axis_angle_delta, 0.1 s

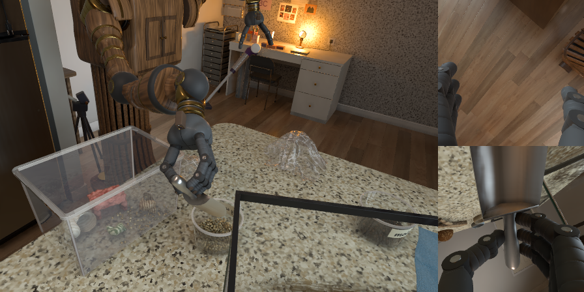R 768 -645 237, 47 -69 -55, 88 35 32, 11, tips 0 -15 144, 23 13 146, 0 14 146, -23 15 146. L 425 371 311, 25 -5 -97, -80 -57 -18, 126, tips 0 76 145, 23 -74 147, 0 -74 147, -23 -74 147. Camera 1025 -1008 585, -41 76 -50, 85 52 8

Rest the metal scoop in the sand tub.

right position: -0.4 0.4 -2.5; rotation: 0.66 -0.26 -0.70 2.9; gripper: 0.0; thumb: 0.0 2.8 -1.6; index: 0.0 -1.4 -0.6; middle: 0.0 -1.5 -0.6; ring: 0.0 -1.7 -0.7
left position: 0.0 0.1 0.0
